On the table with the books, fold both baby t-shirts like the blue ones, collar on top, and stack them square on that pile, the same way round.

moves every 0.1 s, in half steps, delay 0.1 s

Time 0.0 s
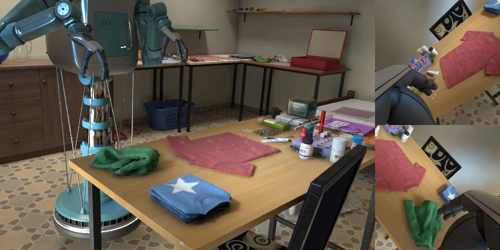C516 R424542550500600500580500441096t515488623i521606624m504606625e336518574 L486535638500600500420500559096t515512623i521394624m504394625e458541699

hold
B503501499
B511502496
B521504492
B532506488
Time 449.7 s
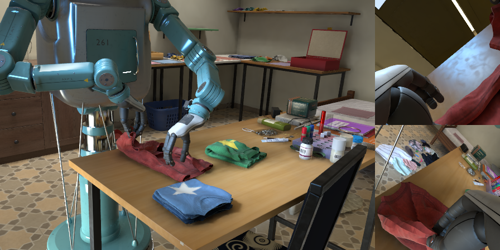C516 R461582517497600498572504569000t515543622i517556625m505554624e377534487 L497594493493599492565511575039t515480625i521426626m504426625e514529581

R498480504
R499484502
R502490501
R502494501
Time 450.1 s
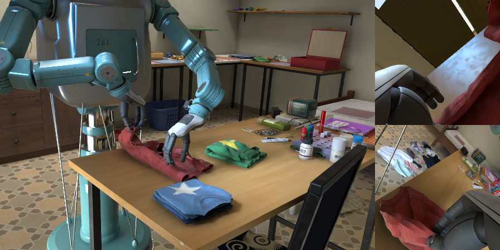C516 R460579517497600498571504571000t515543622i517556625m505554624e377533486 L497594493493599492565511575039t515480625i521426626m504426625e514529581

hold
hold
hold
hold
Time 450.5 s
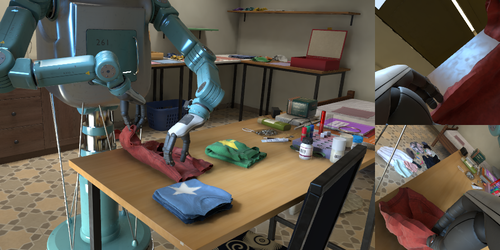C516 R461578518497600498571504571000t515543622i517556625m505554624e378533486 L497594493493599492565511575039t515480625i521426626m504426625e514529581

hold
L497500496
L493500492503500499500
L487500487504498497500
L484500483504498496500
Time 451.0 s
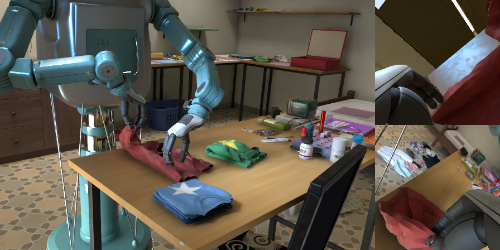C516 R461578518497600498571504571000t515543622i517556625m505554624e378533486 L496594492493600493565510575039t515480625i521426626m504426625e513528579

L483500480
L483498480504498496500
L486498484504498496500
L488500487504498496500
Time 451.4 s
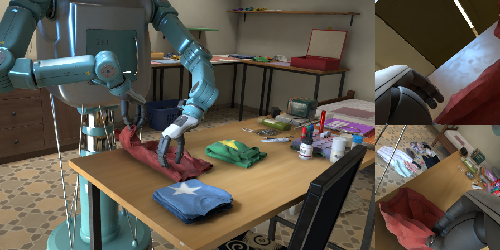C516 R461578518497600498571504571000t515543622i517556625m505554624e378533486 L492593488496600496564505576039t515480625i521426626m504426625e509527574

L494506495504498496500
L495510497504500496500
L498518499504498496500
L498524499506498496500
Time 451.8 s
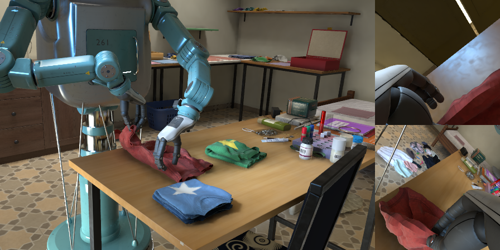C516 R461578518497600498571504571000t515543622i517556625m505554624e378533486 L491595487500600499564501577039t515480625i521426626m504426625e506526571

L498528499506498496500e475492479
L499526497504500496500e477490479
L501520498503500495500e481494484
L499514502504500497500
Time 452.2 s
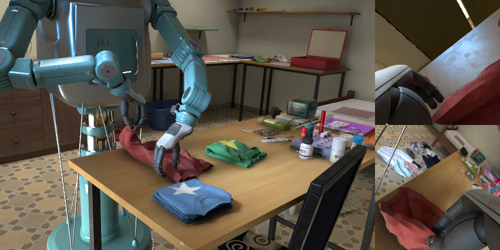C516 R461578518497600498571504571000t515543622i517556625m505554624e378533486 L491601487502600503563496577039t515480625i521426626m504426625e501525567

L500506500
hold
hold
Lt500499500i500502500m500502500
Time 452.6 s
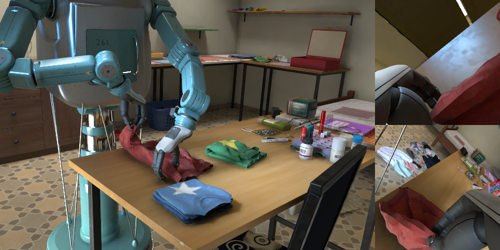C516 R461578517497600498571504571000t515543622i517556625m505554624e378533486 L491602487503600504563495578039t515480625i521426626m504426625e499524566

hold
L502500501t500497500i500503500m500503500
Lt501495499i500503499m500501499
L501500503t500498500i500501500m500501500
Lt500498500i500502500m500502500
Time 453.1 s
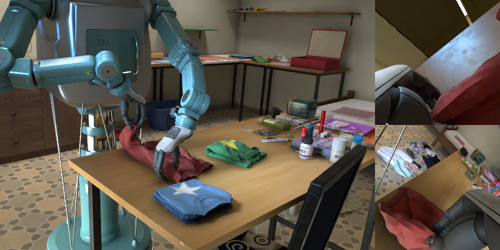C516 R461578518497600498571504571000t515543622i517556625m505554624e378533486 L491602487503600504563495577032t515477624i521430625m504429625e500525567

Lt500497500i500502500m500501500
Lt500499500i500502500m500501500
L502500501t500498500i500502500
Lt500493499i500505499m500503500
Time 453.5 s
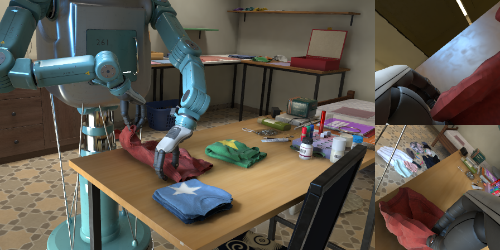C516 R461578517497600498571504571000t515543622i517556625m505554624e378533486 L491602487503600504563495578029t515475624i521432625m504430625e500525567

Lt500499500i500501500m500501500
Lt500495499i500504499m500502500
Lt500501500i500500501m500502500
Lt500499500i500501500m500501500
L501500503t500494498i500504499m500502499
Lt500501500i500501500m499500500
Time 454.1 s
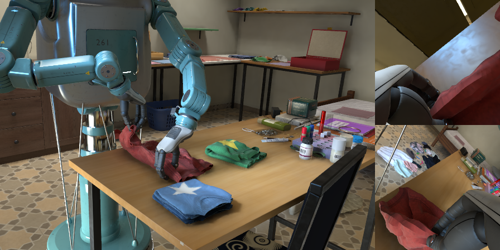C516 R461578518497600498571504571000t515543622i517556625m505554624e378533486 L491602487503600504563495578021t515471624i521435625m504433625e501525567

Lt500496499i500503499m500502500
Lt500503502i500499501m500501501
Lt500500501i500501500m501500500
Lt501492498i500506499m500503499
Lt500499500i500501500m500504500
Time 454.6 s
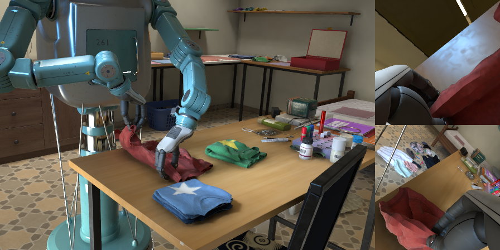C516 R461578518497600498571504571000t515543622i517556625m505554624e378533486 L492602488503600504563495578018t515469624i521437625m504434625e501525567

L502500501t500496499i500502500m500502500
Lt500492498i500504499m500502499
Lt501487496i500508497m500503498
Lt501488496i500508497m500504499
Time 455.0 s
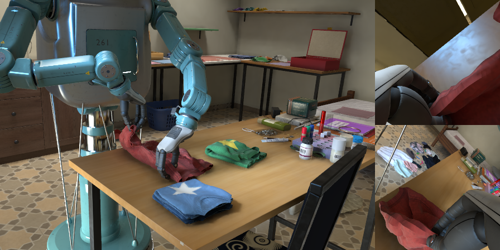C516 R461578518497600498571504571000t515543622i517556625m505554624e378533486 L492602488503600504563495578006t516461622i521442624m504438624e501525568

Lt501491497i500506498m500504499
Lt501488495i499508497m500504499
L501500503t502485494i499511496m500504499
Lt502482492i499514495m500505499
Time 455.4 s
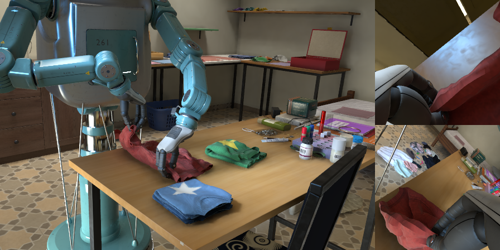C516 R461578518497600498571504571000t515543622i517556625m505554624e378533486 L492602488503600504563495578000t516457621i521443624m504442623e502525568

Lt503480490i499516493m500505498
Li499516493
L502500501t503479490i499518492m500504498
hold
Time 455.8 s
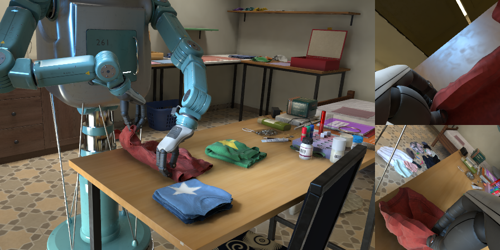C516 R461578518497600498571504571000t515543622i517556625m505554624e378533486 L492602488503600504563495577000t515456621i522443624m504445622e502525568

hold
Li495517493m501505499
hold
Lt503480490
Li495517492m500506498
Li495518492
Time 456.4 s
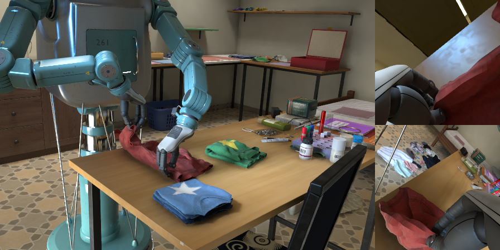C516 R461578518497600498571504571000t515543622i517556625m505554624e378533486 L492602488503600504563495578000t515454621i524445625m505446623e502525568

Lt504479490
hold
Li501520491
Lm501507497
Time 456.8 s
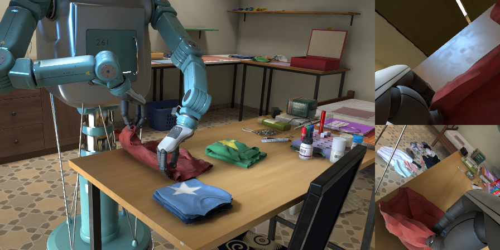C516 R461578518497600498571504571000t515543622i517556625m505554624e378533486 L492602488503600504563495577000t511454621i518443625m504445624e502525568

R500502500500498500500 Lt507478489
R501502503 L501498503497500501500i498520491m501508496
R504502506498498499500 L503496504496500503500
R509504509497496501500 L504494504496500504500
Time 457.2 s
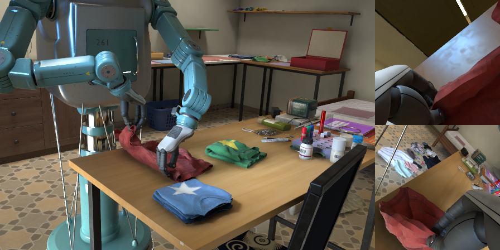C516 R461578518497600498570504571000t515543622i517556625m505554624e378534486 L492602489503600503563496578000t513454621i523446625m504444625e504526570

R512508513496494503500 L506494505492502507500
R513510515496494504500 L505492507489502508500
R514510516496494504500 L507492508489502508500
R518510518496492503500 L507490508488502510500e525502521
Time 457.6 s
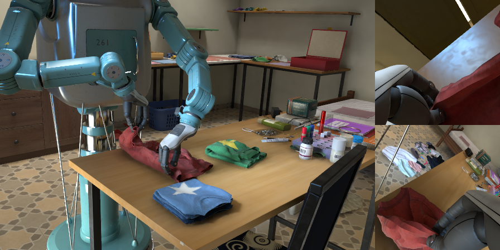C516 R463580520495600495567507574000t515543622i517556625m505554624e383535487 L493600489498600497564503577000t513454621i524446625m504444625e508528574

R517512520496492503500 L507492508488502510500
R517512520496492504500 L509492509488502510500
R517512520496492504500 L508494511490502511500
R518512518496492504500 L508494511490502511500
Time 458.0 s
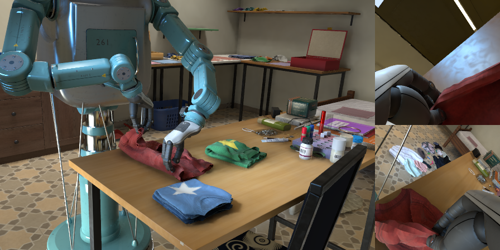C516 R467582524493599491563511577000t515543622i517556625m505554624e390536489 L494598491491599489564514575000t513454621i524446625m504444625e512529579

R516514517494492504500 L509498509488502510500
R516516517494490504500 L509502509488500510500
R517518520494490504500 L510502512487498512500
R519520521494490504500 L509504513487498512500
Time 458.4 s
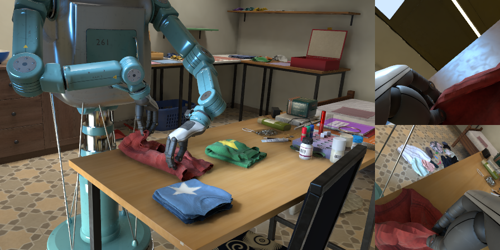C516 R470586528491599487557516581000t515543622i517556625m505554624e397536492 L496598493484597481563525573000t513454621i524446625m504444625e513533584

R521522521494488504500 L511504514486498511500
R521524521494488504500 L512506513485498513500
R521524521494488504500 L512506513485498513500
R519522521494488504500 L512506513487498512500
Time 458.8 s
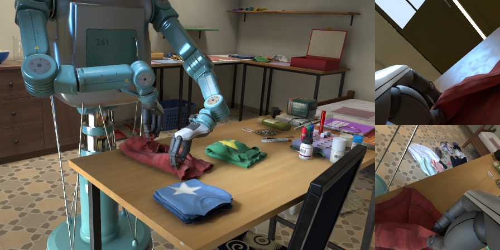C516 R474591532489598482550521584000t515543622i517556625m505554624e405537496 L498599495476592471559538571000t513454621i524446625m504444625e512537588

R517520520494488504500 L512506513488498510500
R516518517494490504500 L508506511489498508500
R512514513495492502500 L507506508492498507500
R507510508 L504502504
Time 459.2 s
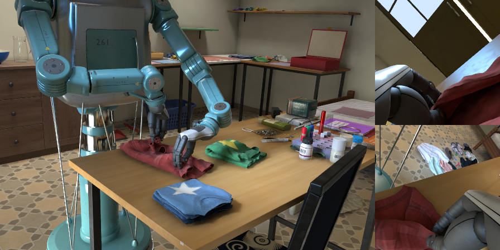C516 R478595536488596476542527587000t515543622i517556625m505554624e411537500 L500600497470588463555548568000t513454621i524446625m504444624e511540590

R504506504498498499500 L501502503496500503500
hold
L500500500
R500500500
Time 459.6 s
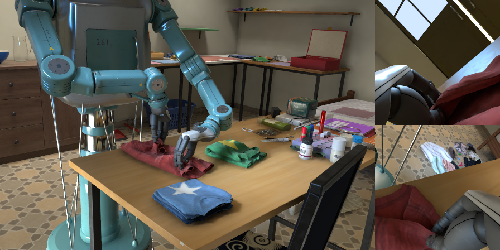C516 R479596537489596475541528587000t515543622i517556625m505554624e411537501 L500600498468586461554550567000t513454621i524446625m504444624e510540590

hold
hold
L500498500500498500500
R501498503 L500494500500494500500
R503498504 L500492500499490502500
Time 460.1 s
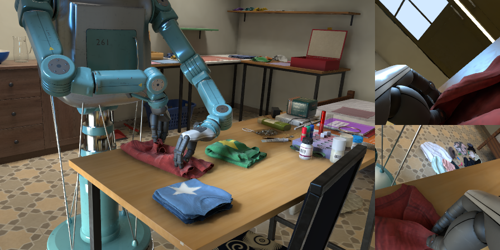C516 R479596537489596475541527587000t515543622i517556625m505554624e411538501 L500599497469586460553550568000t513454621i524446625m504444624e511540592

R504496504 L501488498496488503500
R503496504 L501486498496486503500
R504496504 L500486500496486503500
R504496504 L498488499495486502500
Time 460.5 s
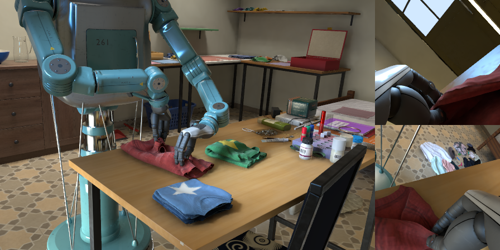C516 R479595537489596475541527587000t515543622i517556625m505554624e412537501 L501597497471585456547552572000t513454621i524446625m504444624e512542596

R504498504 L500492500495486502500
R504500504 L502498501496486503500
R504502504 L504504502496488503500e502506519
R504504506 L506508505497488501500
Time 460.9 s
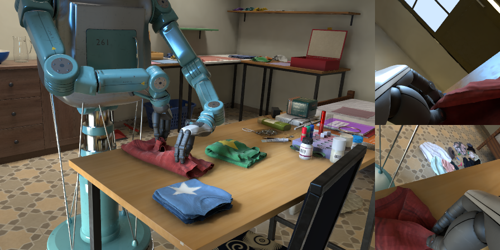C516 R480595539489596475541527587000t515543622i517556625m505554624e413537502 L501596497475583451538555574000t513454621i524446625m504444624e512545603

R505506507 L505510507497488501500
R505506507 L505510507497488501500
R504506504 L508510506497490501500
R503504504 L506510505497492501500
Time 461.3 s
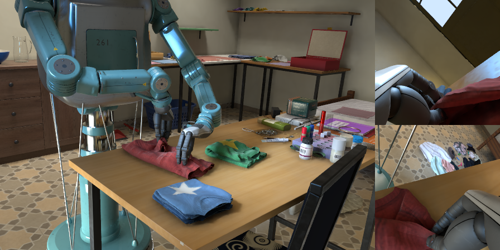C516 R481596540489596475541528587000t515543622i517556625m505554624e415538503 L502598498479582447531557576000t513454621i524446625m504444624e511547606

L503506504
L501502503500498500500
R500500500
hold
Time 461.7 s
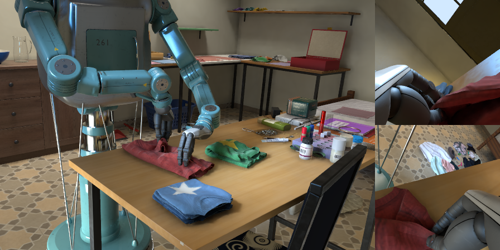C516 R482596540489596475541527587000t515543622i517556625m505554624e415538503 L503598499480582446529557577000t513454621i524446625m504444624e510548607

hold
R502500501502500501500t503518492i503485494m500495498 Lt505481491i496516493
Rt502515494i503487495m500496498 Lt503492497i497508496m500503498
R502500501503500499500t501509496i502490496m500498499 L500502500503500499500t502506502i498499500m500499500
R502500501504500497500t499499500i501498499m500502500 L502502501t502511503i498496501m500497501
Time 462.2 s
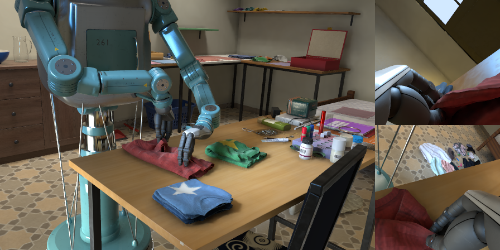C516 R482596540489596476541526587000t516543622i520556625m505554624e415538503 L503599499480582447529557577000t513454622i523445625m504443625e511547607

R503500504505500498500t499489502i501506500m499509501 L502500501503500499500t503516503i498492500m500495500
R503500504505500498500t499491502i501504501m499506501 L501500503503500499500i498494500m500497500
R503498504505500498500t499487502i501509501m500510501 L501500503503500499500i499494500m500495500
R504498502506500496500t500495500i501503500m500503500 L503500504503500499500t500502500i500498500m500498500
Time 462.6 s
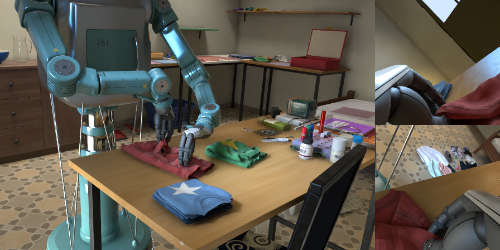C516 R482596541490597480541522588013t515533624i521561626m504561625e414538503 L503599499480583448530555578015t515469624i521438625m504439625e512547607

R504496502t500494500i500506500m500506500 L503496504503500499500t500501500i501498500m500497500
R501494503504500497500t500499500i500501500m500501500 L503492508503500499500t500502500i500498500m500498500
R501488503505502498500t500496500i500504500m500504500 L505486512504500497500i500498500
R501484503506504496500i500502500m500502500 L506482514505500498500m500498500
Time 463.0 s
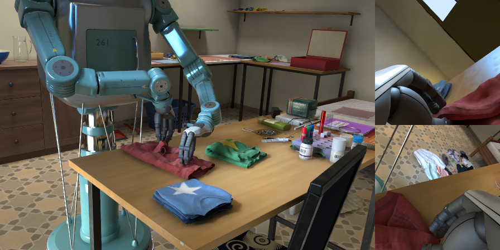C516 R483595542492598483542518589022t515528624i521565625m504566625e413539503 L504597501481585450530553579020t515471624i521436625m504436625e515545609

R503482504506504496500t500496500i500504500m500503500 L508480515505500498500
R502484505505502498500i500502500 L505480516
R501488503503502499500i500502500 L504484513503500499500
R499492502503502499500m500501500 L503488508
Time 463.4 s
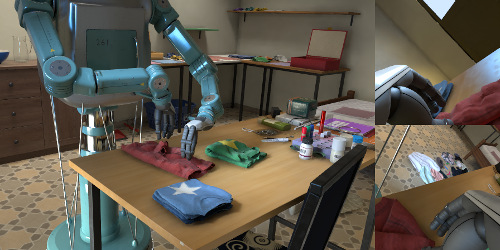C516 R483591543493599487544515589029t515525624i521569625m504569625e412539502 L505593504482586453531550581021t515471624i521435625m504435625e520541613

R500496500
R500498500 L499498502
hold
hold
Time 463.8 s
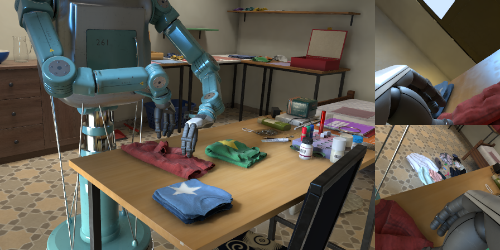C516 R483591543494599488545514588030t515525624i521569625m504569625e412539502 L505592505482587453531550581021t515471624i521435625m504435625e521540613

hold
R500496500 L500494500e488504501
R500482500e497484505 L498480499e467508504
R500464500498500499500e496470513 L498462499e451504505
R500452500e495462515 L500452500e447492503
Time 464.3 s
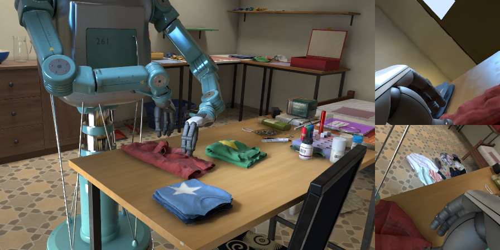C516 R483588543494599488545514588030t515525624i521569625m504569625e412535503 L505589505482586453531550581021t515471624i521435625m504435625e516541614

R500448500e496458516 L502450501e452482498
R500456500e496460516 L500458500e456478494
R500468500e496466518 L500470500e460478491
R500486500502500501500e497484514 Le467490490
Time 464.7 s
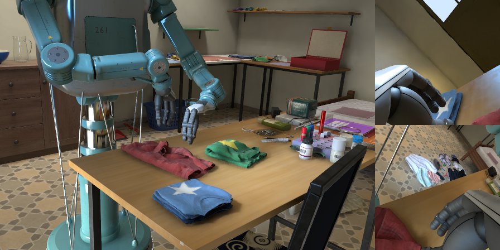C516 R483578543494599487545514588030t515525624i521569625m504569625e411527507 L506580505482587453531550581021t515471624i521435625m504435625e506537613

hold
R500502500
hold
hold
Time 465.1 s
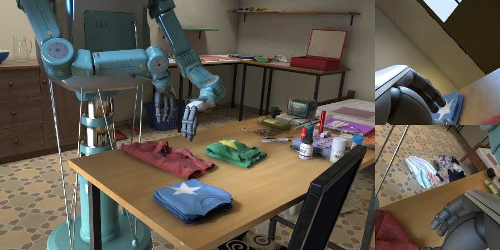C516 R483577543494599488545513588030t515525624i521569625m504569625e410527507 L506579505482587453531550581021t515471624i521435625m504435625e504537613

hold
R496500498500502500500 L499500506503498499500t500501500i500499500
R493500496500506500500t500499500i500501500m500501500 L498498513t500502500i500498500m500498500
R486500493501510498500 L495498524505494498500
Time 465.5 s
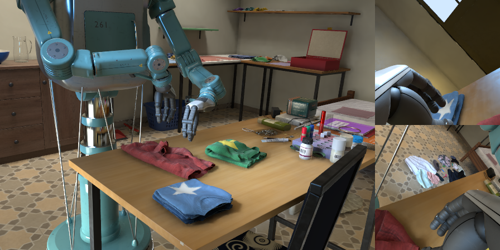C516 R483577543493599488545514588030t515525624i521569625m504569625e410527507 L506579505483587454530549581021t515471624i521435625m504435625e504537613

R480500490503514499500t500498500i500502500m500502500 L492498534508492497500t500503500i500497500m500497500
R474500489504520497500i500501500 L492498543513488497500
R471502486504524497500t500497500i500502500m500502500 L488496550513486497500t500503500i500497500m500498500
R465502485504526497500 L486496555513486496500m500498500
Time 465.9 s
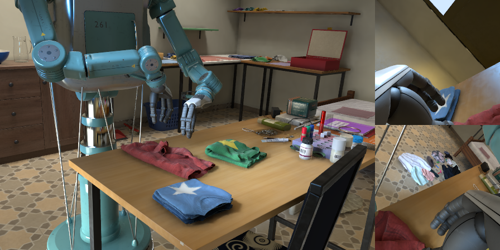C516 R478577541494599491556511582033t515523624i521571625m504571625e401530505 L504578513488590459525543587028t515475624i521432625m504431625e506537624

R462502483504530497500t500497500i500502500m500502500 L485496557515484496500t500503500i500497500m500497500
R460502482504532496500 L484496559517482497500t500503500e470514552
R458504481504534496500t501498500i500502500m500502500 L483496561517482497500i500498500m500498500e462516548
R459504484504534496500i500502500m500502500 L480498557516482499500t500503500i500498500m500498500
